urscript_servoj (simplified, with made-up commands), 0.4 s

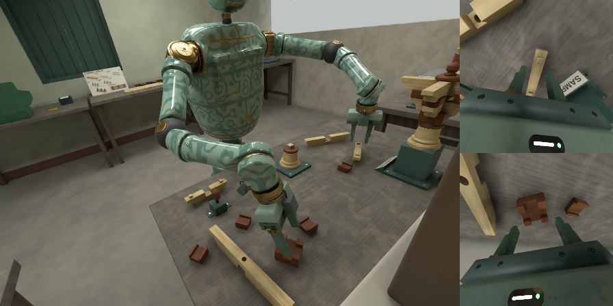R joints 50 41 -37 70 79 -84 17, 611 -368 76, 35 12 -93, -33 94 0, 74. L joints 86 31 -103 72 110 -83 -6, 559 218 73, 0 0 -100, 95 30 0, 40. Torso joints 326. Base. Camera 788 -667 510, -67 55 -50, 68 72 -11
right: servoj([0.8668, 0.7079, -0.6508, 1.2204, 1.3823, -1.4594, 0.2896])
right: rq_move(83)
left: servoj([1.5027, 0.5445, -1.7911, 1.2578, 1.9187, -1.4415, -0.1117])
left: rq_move(163)
set_torso([0.326])
set_base([0.000, 0.000, 0.0000])

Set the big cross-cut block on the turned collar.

right: servoj([0.8641, 0.7031, -0.6502, 1.2061, 1.3687, -1.4399, 0.2749])
left: servoj([1.5023, 0.5443, -1.7909, 1.2570, 1.9192, -1.4415, -0.1126])
